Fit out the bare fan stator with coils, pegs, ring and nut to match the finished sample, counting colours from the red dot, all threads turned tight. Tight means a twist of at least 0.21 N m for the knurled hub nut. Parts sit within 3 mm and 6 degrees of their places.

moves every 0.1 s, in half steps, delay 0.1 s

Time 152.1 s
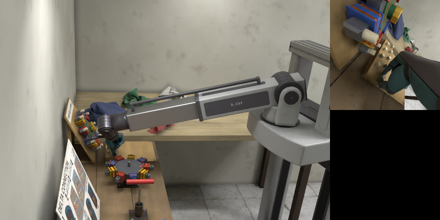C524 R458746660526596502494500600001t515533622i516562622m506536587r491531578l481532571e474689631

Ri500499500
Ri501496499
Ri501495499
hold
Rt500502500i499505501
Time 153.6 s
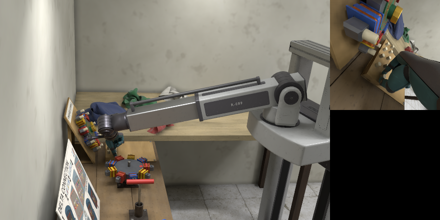C524 R458746660526596502494500600000t515538621i517561622m507533578r492529570l483531561e474689631

R500488500i502486496m500499496r500499496l500500497
R500480500m500499496r500500496
R498474499
R498468499m500500497r500500497
R498464499
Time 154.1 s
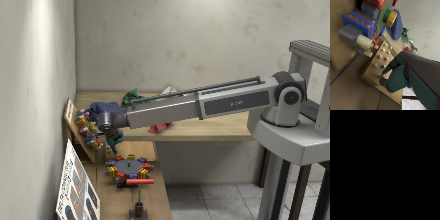C524 R458741660526596502494500600000t514538621i517561622m507532574r492528566l483531557e474684631

R505460494t503514494i501486496m500500497r500501497
R519456484500498500500
R537454466500496500500
R558456447500494500500
R571462434501494498500
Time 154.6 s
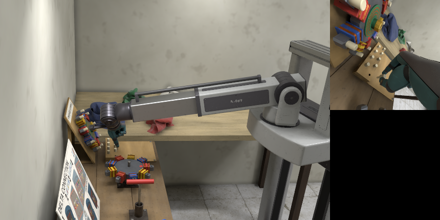C524 R463730655526597502492500600000t515539621i516561622m507532571r492529564l483531557e482674625

R578466430501494498500
R579472425500494500500
R580478427498494499500
R580484427498494499500
R582492425498494499500
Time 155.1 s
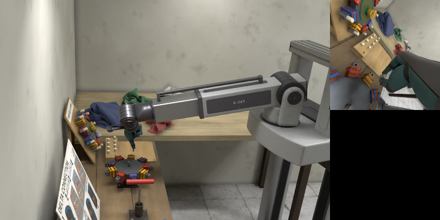C524 R484722636526597504486499599000t515539621i516561622m507532571r492529564l483531557e505667609

R575506430500496497500
R562520442500496497500
R542530460498496499500
R521534478
R504526493
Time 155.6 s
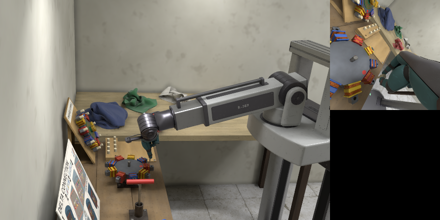C524 R500726622525597506481499598000t515539621i516561622m507532571r492529564l483531557e519671598

R498512499
hold
hold
hold
R499504502
R499506504
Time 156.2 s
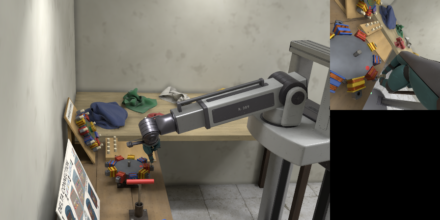C524 R500728621526596505482500598000t515539621i516561622m507532571r492529564l483531557e519672598

R499506504
R500504503
R502504501
R500504500
R499504502
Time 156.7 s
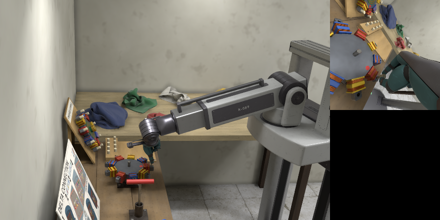C524 R501729622526596505482500598000t515539621i516561622m507532571r492529564l483531557e519673599

R497504500
hold
hold
Rt503514495m500501499
hold
R500502500
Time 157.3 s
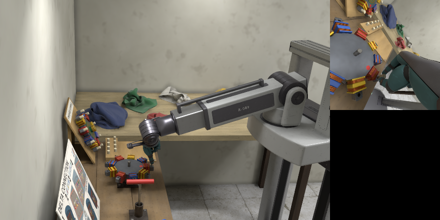C524 R501730622526596505482500598000t515539621i516561622m507532570r492529564l483531557e519674599

R500508500
R500514500
R497518500
R499516502
R500510500
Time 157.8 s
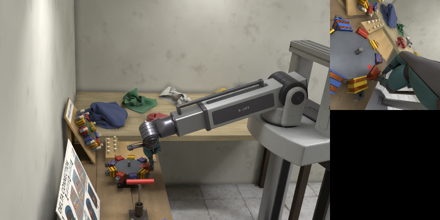C524 R501733622526596505482500598000t515539622i516561622m507533570r492529564l483531557e519676599

hold
hold
hold
Rt502507497i501493498r500500499
R497502500t499500500i500499500r500500499
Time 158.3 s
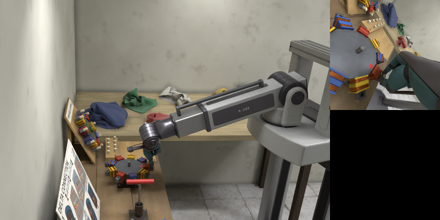C524 R501734622526596505482500598000t515539622i516561622m507533570r492529564l483531557e519677599

Rt500499500i500501500r499500500
R499500502r499500500
Rt501499500i500501500r500500499
Rr500500499
R498500499t500495500i499505501m500500501r500500501l500500501
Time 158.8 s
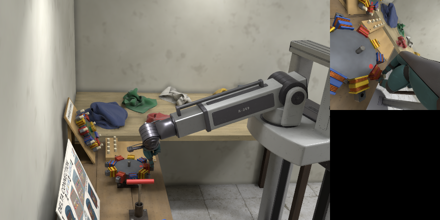C524 R501734622526596505482500598000t516536622i516563622m507533570r492529564l483531557e519677599

Rt499488500i499508501m500502505r500500505l500500502
Rt499488500i499509501m500501510r499501510l500501508
Ri500505500m499502512l500500506
Ri500501500m499501507r499502508l500501509
Rm500502505l500501507
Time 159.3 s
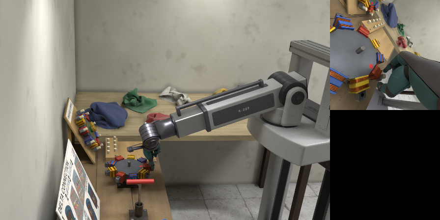C524 R501734622526596505482500598014t514524622i515571623m506535582r491530574l482531564e519677599

R499496502t501504500i500497500m500502505r500501504l500502506
R496480502500498500500
R489464507500494500500t501509498i501492499m500500501r500500498l500500501
R468464525500486500500t500501500i500498500m500500501r500500499l500500501
R443472546500476500500l500500501
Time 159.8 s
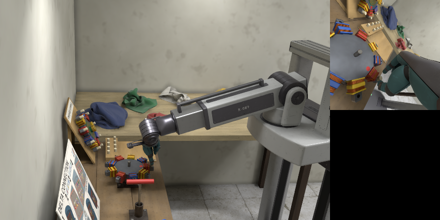C524 R498728624525597506477500597005t515530621i516565623m506536585r491531578l482532569e518672600

R424486562500470500500
R415496567500468500500
R411504571502466501500
R411508571502466501500
R412512570502466501500
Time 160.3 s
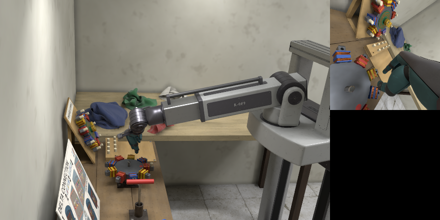C524 R477727642524596513450501587009t515528622i515567623m506536586r491531578l482532570e506671615

R414516568502466501500
R416524568502466501500
R418530567500466503500
R426536560500468503500
R440540549500472503500
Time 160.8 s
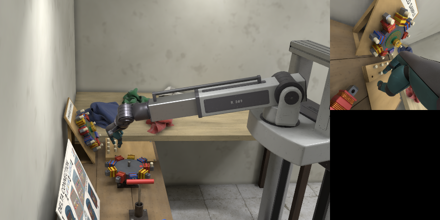C524 R456733659519596519427501568009t515528622i515567623m506536586r491531578l482532570e493677632

R461542530500480503500
R479536516500486503500
R492522506502492501500
hold
R500502500
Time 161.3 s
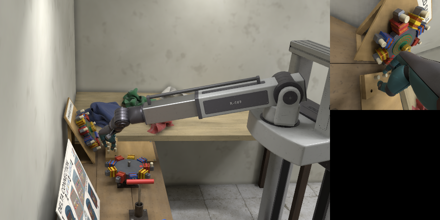C524 R450740664516596522420500559009t515528622i515567623m506536586r491531578l482532570e490683638

hold
R498502499
R498508499
R497514500
R497520500
R500524500
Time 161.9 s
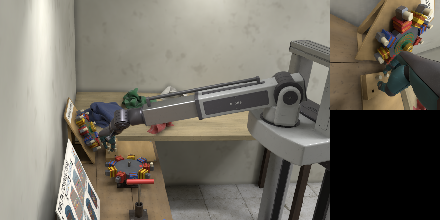C524 R450743664516596522420500560009t515528622i515567623m506536586r491531578l482532570e490686638

R500520500
R500514500
hold
hold
R498500499
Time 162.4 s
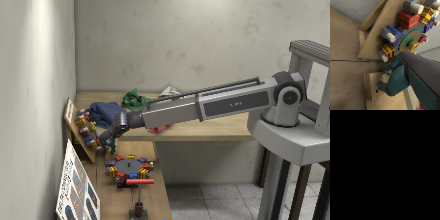C524 R450746664516596522420500560009t515528622i515567623m506536586r491531578l482532570e490688638

hold
Rt500502500i500497500
Rt500505500i501494499
hold
Rt500505500
Rt500504500i500501500
Rt500504500i499503501
Rt500504500
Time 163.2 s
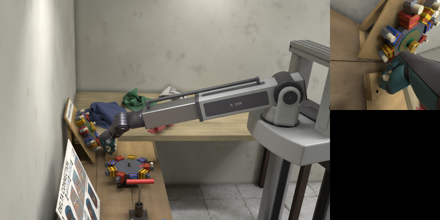C524 R450746664516596522420500560000t515534622i516562622m506536586r491531578l482532570e490688638

Rt500504500
Rt500504500i501498500
Rt500504500i501496499
Rt500502500i501495499
Rt500503498i500497499
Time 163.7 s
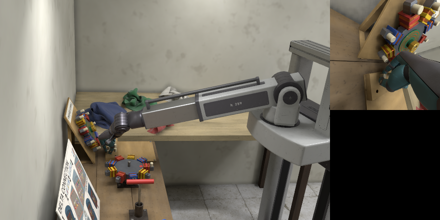C524 R450746664516596522420500560000t515538623i516563622m506536587r491531578l482532570e490688638

Rt501509496i501492499m500499497r500499497l501500499
Rt502515493i502487497m500498496r500499496l501499496
Rt502515494i502486497m500498496l502499496
Rt501514494i502486496m500498496r500499496l502499496
Rm500498496r500499496l502500496
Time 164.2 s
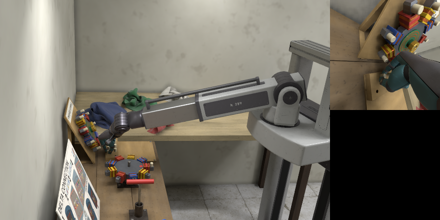C524 R450746664516596522420500560000t516539621i516562622m506535584r491530575l483531566e490688638

Rm500498496r500499496l501499496
R500498500m500499496r500499496l501499496
R500490500m500499496r500499496l500499496
R500484500m501499496r500499496
R498476499m501499496r500499496
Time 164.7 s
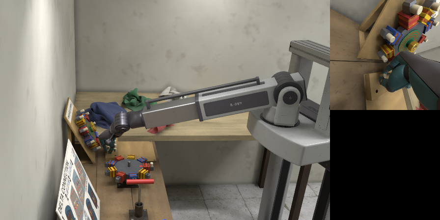C524 R450744664516596522420500560000t515540621i516562622m506534579r492529570l484530560e490687638

R498470499m500499496r500500496l500501499
R497466500m500499496r500500496
R501464498t502514494m500499496l500501499
R513466490m500499496r500500497
R530466480
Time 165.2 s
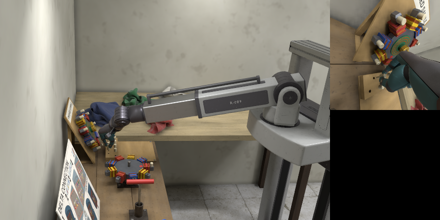C524 R451736664516596522420500560000t515540621i516562622m507532573r492528566l483531557e491679637

R551468467500502500500m500500497r500501497
R569472456
R577476450500502500500
R578478448498502499500
R578480448498504499500
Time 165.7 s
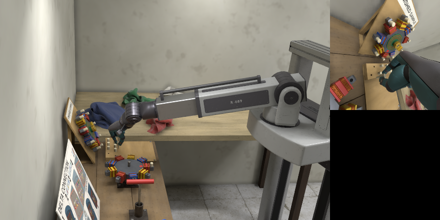C524 R466729654515596521420499561000t515540621i516562622m507532570r492529564l483531556e509672627

R577482450
R578486448
R577490450500502497500
R569498456
R557508464
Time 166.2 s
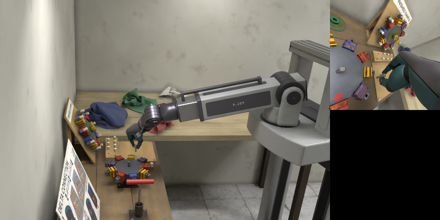C524 R487724640516596521422500562000t515540621i516562622m507532570r492529564l483531556e528669617

R535516474500502500500
R516520487
R504516495
hold
hold
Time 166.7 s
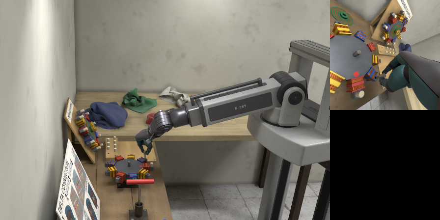C524 R494728636516596521422499563000t515540621i516562622m507532570r492529564l483531556e533672614

hold
R497502500
R496504502
R497504503
R497504503
R497504503
